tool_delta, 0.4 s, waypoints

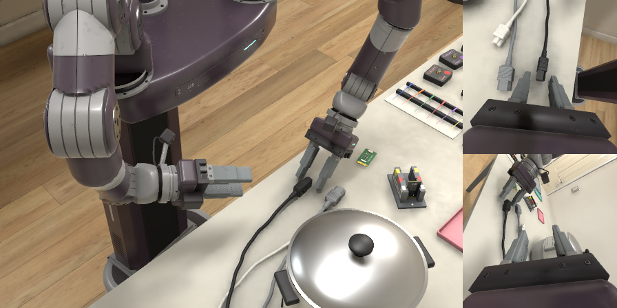R 16 827 749, 95 21 21, 26 -93 -25, 50. L 170 956 879, -42 78 -45, -74 -1 67, 38. Base. Camera 976, 0 71 71, 100 0 0

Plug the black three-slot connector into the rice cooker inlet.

L500501499 B500500500
